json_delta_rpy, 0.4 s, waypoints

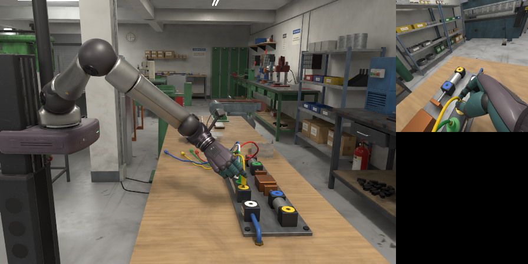R 705 -136 103, 66 21 -72, 28 -96 -3, 0, tips 15 37 124, 16 56 126, 6 45 63, -10 42 56, -22 42 51. Base. Camera 604 -1061 450, -4 97 -22, 100 5 1

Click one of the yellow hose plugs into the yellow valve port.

{"arm": {"position": {"x": -2.3, "y": 5.8, "z": -21.1}, "rotation": {"roll": 0.5, "pitch": 0.2, "yaw": -7.7}, "grip": 0.01, "thumb": {"thumb_x": 1.0, "thumb_y": 12.2, "thumb_z": -4.0}, "index": {"index_x": 2.0, "index_y": -12.7, "index_z": -4.8}, "middle": {"middle_x": 0.0, "middle_y": 0.0, "middle_z": -0.1}, "ring": {"ring_x": -0.5, "ring_y": -0.6, "ring_z": 0.6}, "little": {"little_x": 0.7, "little_y": -0.8, "little_z": 0.5}}, "base": {"forward": 0.0, "left": 0.1, "turn_left": 0.0}}
